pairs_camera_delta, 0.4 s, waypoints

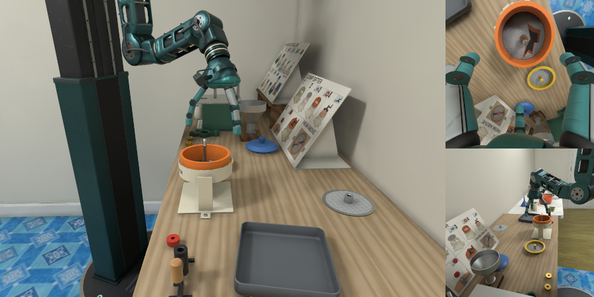R -6 -72 758, 0 93 36, -48 -32 82, 148, tips 0 -83 153, 72 41 152, -72 41 153. Base. Camera 412, 0 -93 -36

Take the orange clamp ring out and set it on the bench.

position x=+0 y=+0 z=+0 rotation rx=-0.1 ry=+0.0 rz=+0.0 thumb thumb_x=+0 thumb_y=+0 thumb_z=-1 index index_x=+0 index_y=+0 index_z=+0 middle middle_x=+0 middle_y=+0 middle_z=+0 | base forward=+0 left=+0 turn_left=-10.8
